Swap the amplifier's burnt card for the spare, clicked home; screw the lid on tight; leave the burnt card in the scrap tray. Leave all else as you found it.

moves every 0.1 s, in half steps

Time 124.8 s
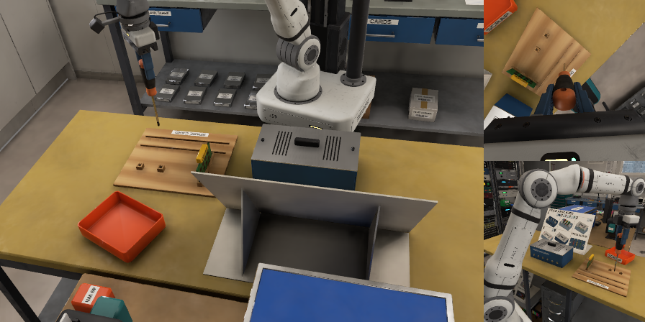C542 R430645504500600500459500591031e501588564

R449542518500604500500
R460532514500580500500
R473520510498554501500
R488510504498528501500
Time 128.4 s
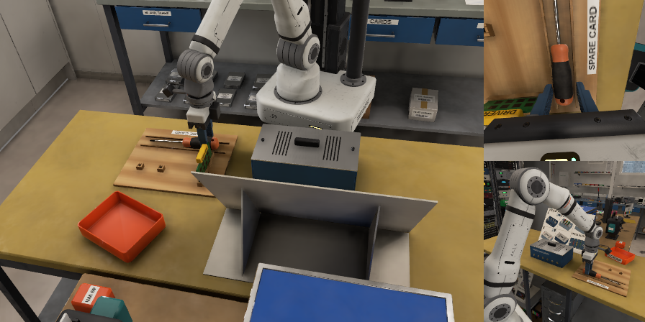C542 R462694497500600500522500597039e511586561

R513388495
R534384487
R558400476502500499497
R588436460
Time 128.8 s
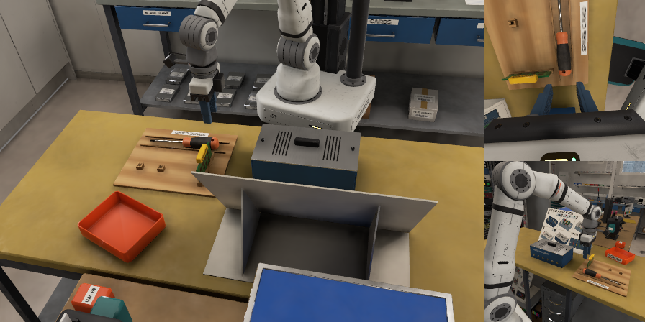C542 R469671495500600500522500597039e519583568

R612472450
R624494443500502500500
R627500444
R627502444499502498500
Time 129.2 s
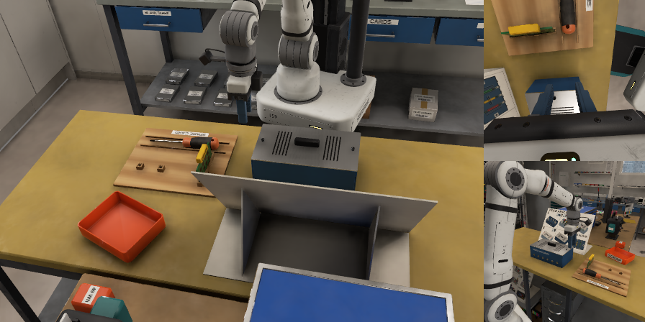C542 R494667484499600500523500597036e525582568

R625502445
R623502446499502498497
R613502449499502498497
R589502459
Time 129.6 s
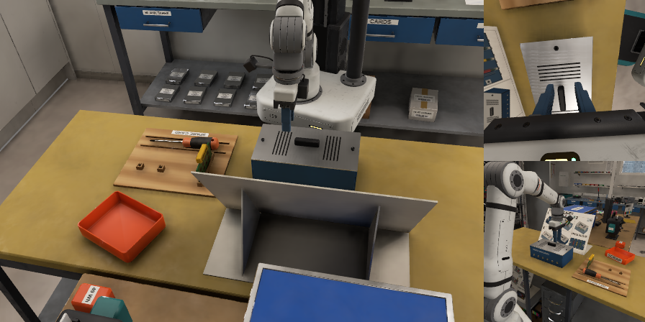C542 R519667473499600500524500597033e530583562

R560504473
R529502487
hold
R502500499
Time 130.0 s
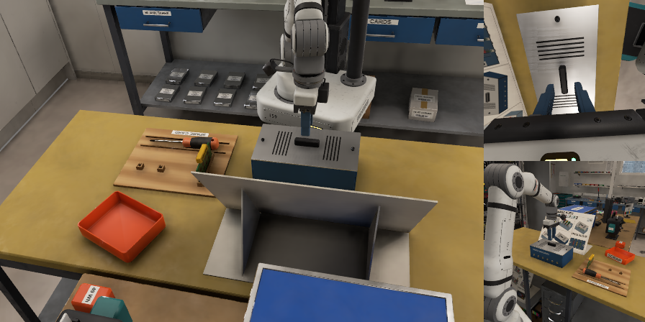C542 R527667470499600500525500597033e531584560

hold
R500504500
R500516500
R501532497
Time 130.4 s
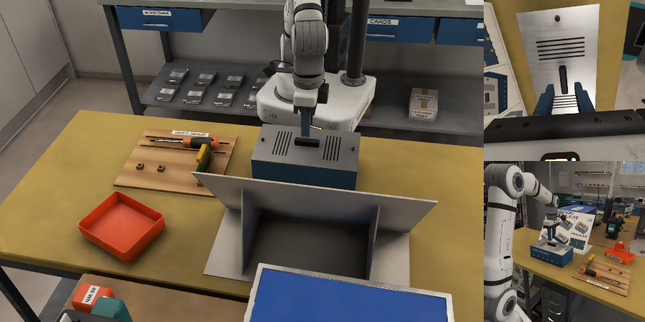C542 R527668469500600500525500597033e531584559

R501540497
R501538497
R500534500
R500530500
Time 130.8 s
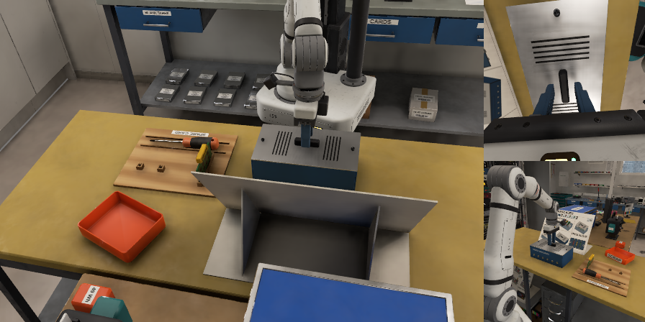C542 R527676469500600500525500597033e531585556

R500518500
hold
hold
hold
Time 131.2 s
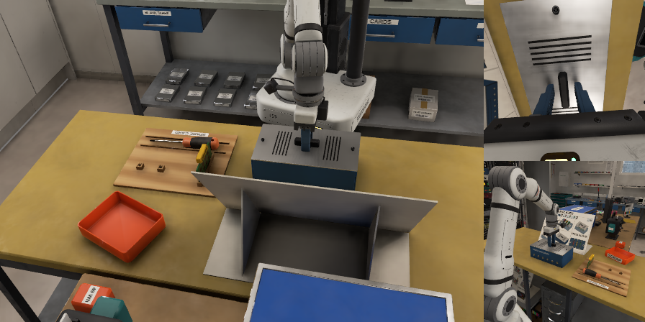C542 R527679469500600500524500597033e531585556

R500498500500500500467
hold
hold
hold
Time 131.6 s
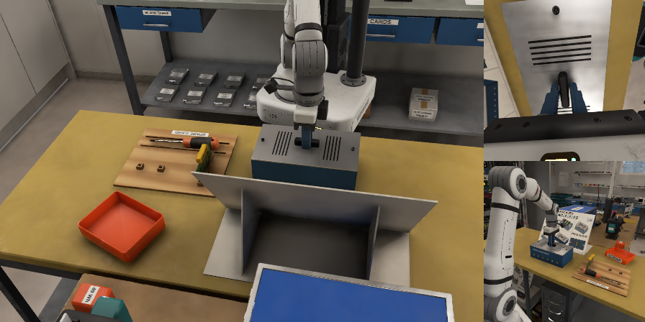C542 R527679469500600500524500597018e531585556

hold
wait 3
R500496500
R500492500
R500488500
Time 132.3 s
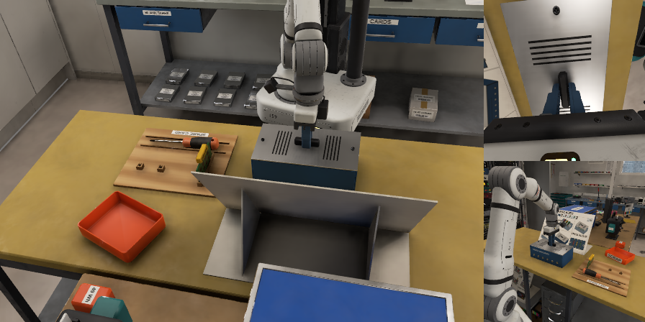C542 R527678469500600500524500597014e531585556

R500486500
hold
R500494500
hold
hold
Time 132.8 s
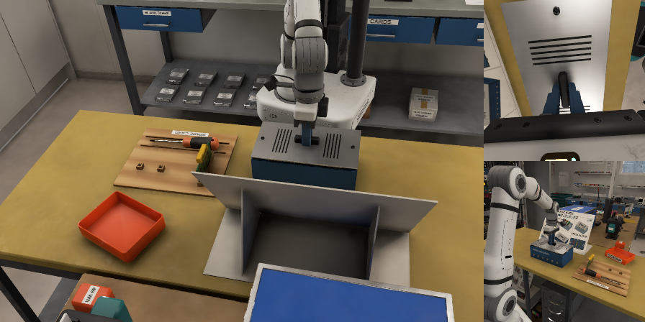C542 R527677469500600500525500597014e531585556

R504480500
R514464497
R553470488
R592488476
